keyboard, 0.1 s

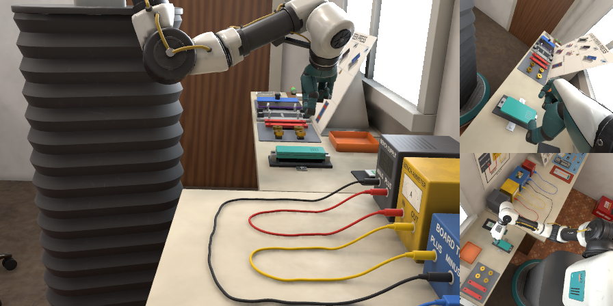R 177 243 1042, -5 100 0, 7 0 100, 33, tips 15 13 110, 15 80 111, 6 43 74, -10 40 66, -21 39 60. Base. Camera 1144, 1 31 95, 100 -2 0

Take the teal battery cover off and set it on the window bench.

B 1 0 0.4
